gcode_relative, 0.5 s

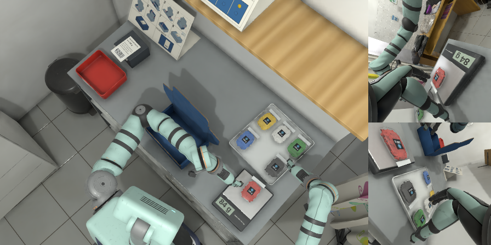R 660 -242 113, 42 0 -91, 0 100 0, 77, tips 12 -6 105, 18 84 105, 3 85 105. L 463 -64 123, 35 -4 -93, 0 100 -5, 78, tips 12 6 105, 18 -85 106, 3 -85 105. Base. Camera 195 -138 1511, 21 24 -95, 69 -73 -3

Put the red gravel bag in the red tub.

T1 G91 G1 X0.0 Y-0.4 Z-0.1 A0.0 B0.0 C0.0 S77.2
T2 G91 G1 X23.2 Y-90.1 Z-27.2 A1.2 B-0.6 C0.1 S78.2
